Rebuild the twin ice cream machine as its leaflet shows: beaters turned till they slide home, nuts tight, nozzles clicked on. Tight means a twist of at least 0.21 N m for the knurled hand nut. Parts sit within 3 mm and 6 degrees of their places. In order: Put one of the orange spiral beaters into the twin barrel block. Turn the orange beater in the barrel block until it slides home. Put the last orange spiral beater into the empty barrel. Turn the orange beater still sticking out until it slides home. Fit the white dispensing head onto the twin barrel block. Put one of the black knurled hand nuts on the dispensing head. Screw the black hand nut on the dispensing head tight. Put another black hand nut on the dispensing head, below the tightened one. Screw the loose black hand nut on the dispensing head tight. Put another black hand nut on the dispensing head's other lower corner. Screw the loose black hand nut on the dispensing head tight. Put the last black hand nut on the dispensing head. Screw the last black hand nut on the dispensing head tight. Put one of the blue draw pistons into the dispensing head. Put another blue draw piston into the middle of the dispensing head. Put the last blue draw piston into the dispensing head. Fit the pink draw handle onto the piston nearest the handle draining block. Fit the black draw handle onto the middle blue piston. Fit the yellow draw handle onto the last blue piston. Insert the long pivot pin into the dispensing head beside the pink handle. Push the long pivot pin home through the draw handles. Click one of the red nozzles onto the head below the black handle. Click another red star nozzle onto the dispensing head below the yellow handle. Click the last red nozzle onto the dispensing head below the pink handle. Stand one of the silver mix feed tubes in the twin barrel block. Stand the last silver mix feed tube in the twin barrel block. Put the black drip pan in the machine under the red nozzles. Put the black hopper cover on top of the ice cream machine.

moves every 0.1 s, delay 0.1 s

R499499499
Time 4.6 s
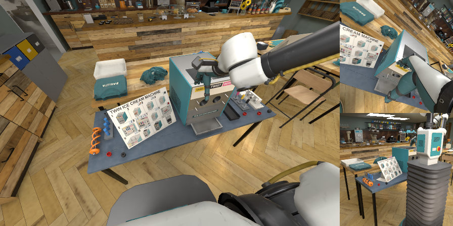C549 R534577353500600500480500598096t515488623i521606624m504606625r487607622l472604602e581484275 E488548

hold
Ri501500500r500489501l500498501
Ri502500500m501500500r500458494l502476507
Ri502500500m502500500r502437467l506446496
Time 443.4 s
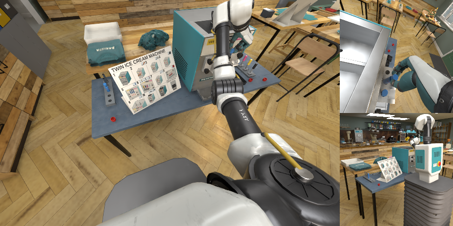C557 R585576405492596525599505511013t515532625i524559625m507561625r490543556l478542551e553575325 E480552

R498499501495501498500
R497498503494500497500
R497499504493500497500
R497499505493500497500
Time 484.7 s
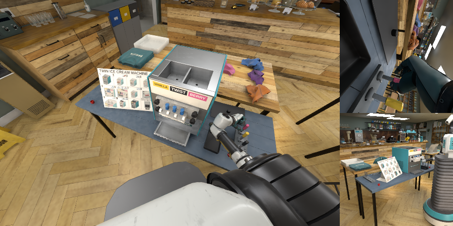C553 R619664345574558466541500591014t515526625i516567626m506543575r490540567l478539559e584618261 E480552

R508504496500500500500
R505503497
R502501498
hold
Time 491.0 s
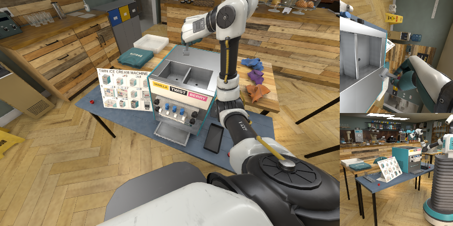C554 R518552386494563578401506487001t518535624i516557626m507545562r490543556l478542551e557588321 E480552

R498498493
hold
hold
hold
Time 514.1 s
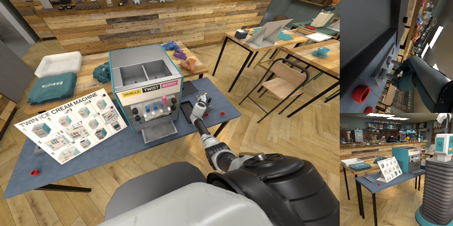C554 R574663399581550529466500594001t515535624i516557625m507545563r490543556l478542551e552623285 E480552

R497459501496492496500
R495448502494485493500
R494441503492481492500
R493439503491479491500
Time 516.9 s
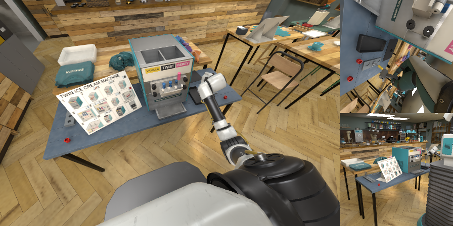C553 R570616404569543559428530562001t515535624i516557625m507545563r490543556l478542551e568616292 E480552

hold
hold
hold
hold
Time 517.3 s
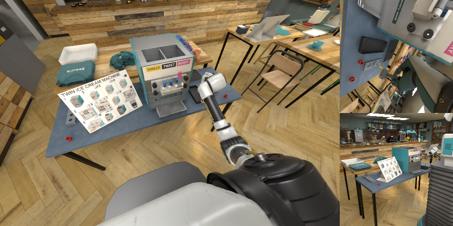C554 R569617403568543559428530562001t515535624i516557625m507545563r490543556l478542551e567616290 E480552

hold
hold
hold
hold
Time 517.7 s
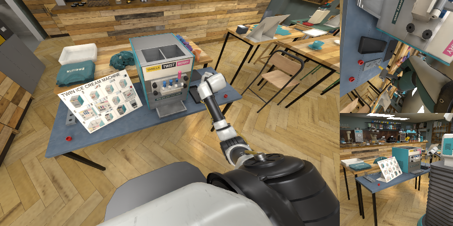C553 R569616403569543559428530562001t515535624i516557625m507545563r490543556l478542551e567616291 E480552

hold
hold
hold
R488495491500494502500
R476492484500487504500
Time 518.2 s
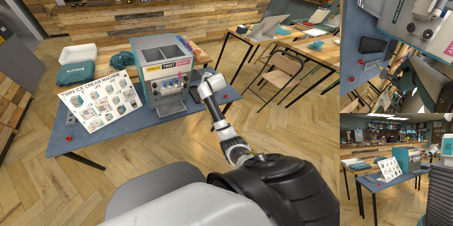C554 R569617403568543559427530562001t515535624i516557625m507545563r490543556l478542551e568616290 E480552

R461488474500479506500
R451486468500474508500
R444485464500470509500
R444485464500469510500
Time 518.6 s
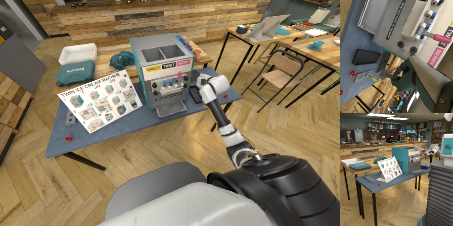C553 R552613394544548576410523538001t515535624i516557625m507545563r490543556l478542551e577615282 E480552

R444484465500469510500
R444485466499469510500
R443485467499469510500
R445486468499470510500
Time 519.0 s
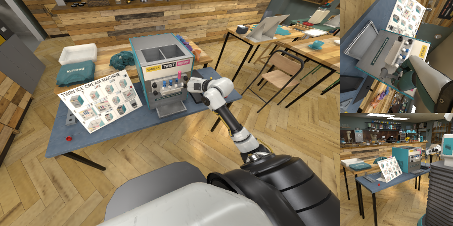C553 R528608381503551586401511498001t515536624i516557625m507545563r490543556l478542551e587610280 E480552

R454488473500475508500
R465491480500481506500
R480494489500489504500
R491496496500495502500
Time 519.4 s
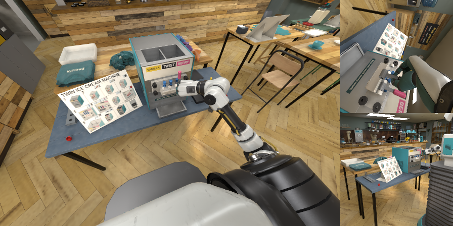C553 R511604371473550582405501468001t515536624i516557625m507545563r490543556l478542551e586610281 E480552

hold
hold
hold
hold
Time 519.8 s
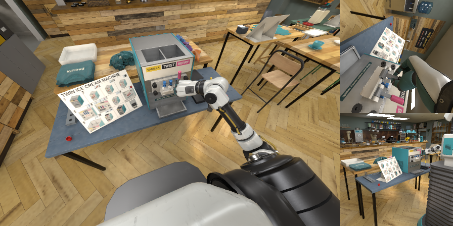C553 R510603370470550581406500465001t515536624i516557625m507545563r490543556l478542551e586610281 E480552

hold
R499499499t503513496
hold
hold
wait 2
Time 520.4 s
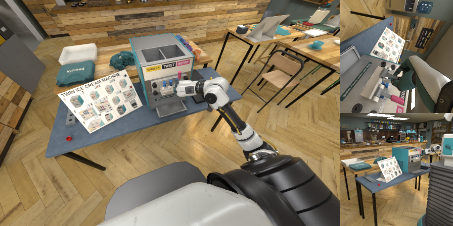C553 R510604370470550581406500465001t517535624i516557625m507545563r490543556l478542551e587610281 E480552

hold
hold
R498499500
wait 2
Rt500513495
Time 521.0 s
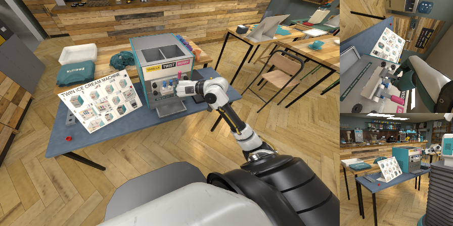C553 R510604370470550581406500465001t517535624i516557625m507545563r490543556l478542551e586610281 E480552

R499499499
hold
R498499501501499499500
R497500505502498498500
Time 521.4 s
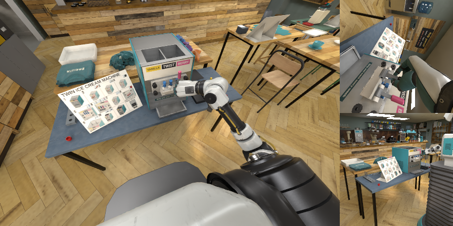C553 R510604370470550581406500465001t516535624i516557625m507545563r490543556l478542551e586610281 E480552

R495501510503498498500
R493501514504498498500
R492500517504498498500
R492499517
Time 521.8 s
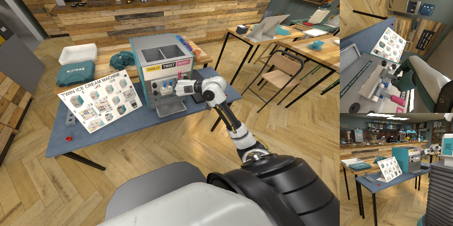C553 R508605375469547583407504463001t516535624i516557625m507545563r490543556l478542551e578614285 E480552

R493499514
R495499510
R497499506
R498498502
